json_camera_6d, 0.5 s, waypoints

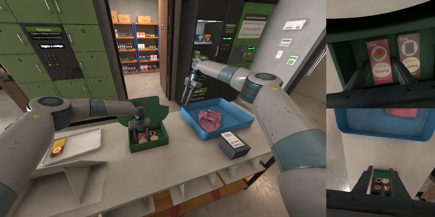R 151 -39 763, -26 86 43, 29 50 -82, 46. L -145 214 759, 0 83 56, 96 -15 23, 66. Base. Camera 619, 0 -83 -56
{"right": {"position": [0.151, -0.039, 0.763], "rotation": [0.921, 0.091, 0.378, 0.286, 0.500, -0.817], "gripper": 0.046}, "left": {"position": [-0.145, 0.214, 0.759], "rotation": [-0.277, -0.539, 0.796, 0.961, -0.155, 0.230], "gripper": 0.066}, "base": [0.000, 0.000, 0.000]}

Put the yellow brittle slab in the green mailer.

{"right": {"position": [0.152, -0.039, 0.763], "rotation": [0.921, 0.090, 0.378, 0.286, 0.500, -0.817], "gripper": 0.046}, "left": {"position": [-0.162, 0.144, 0.704], "rotation": [-0.285, -0.537, 0.794, 0.958, -0.158, 0.238], "gripper": 0.070}, "base": [0.000, 0.000, 0.000]}
